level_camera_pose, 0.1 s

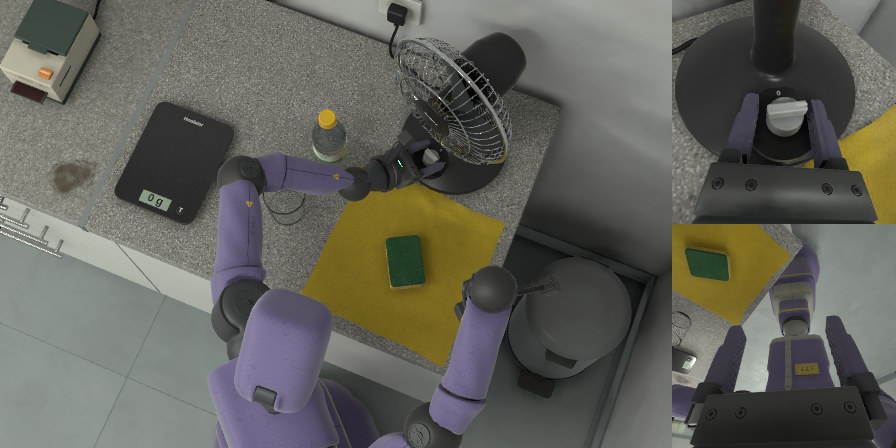R 173 1501 304, 0 100 0, 38 0 -92, 68. L 125 1786 670, 81 39 44, 48 0 -88, 41. Camera 2708, -3 96 29, 100 3 0
R543875326500600500538500408068 L531946418581539544548500412041

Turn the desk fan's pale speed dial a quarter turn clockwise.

L531946418581539544548500412048
